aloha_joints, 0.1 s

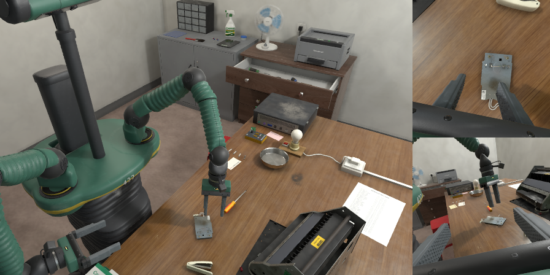R joints 54 50 5 123 52 84 4, 343 -202 955, 24 96 -12, 97 -24 7, 110. L joints 37 50 44 107 142 -36 -28, 501 168 838, 6 -19 -98, -81 -58 6, 55. Torso joints 620. Base. Camera 975 -482 1785, -50 64 -58, 79 61 -1
[0.646, 0.869, 0.770, 1.872, 2.484, -0.624, -0.490, 0.50, 0.950, 0.876, 0.091, 2.142, 0.906, 1.468, 0.073, 1.00, 0.620, 0.000, 0.000, 0.000]

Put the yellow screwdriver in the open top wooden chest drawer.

[0.845, 0.973, 0.875, 1.845, 2.483, -0.659, -0.764, 0.50, 0.950, 0.876, 0.091, 2.141, 0.905, 1.468, 0.074, 1.00, 0.620, 0.000, 0.000, 0.000]
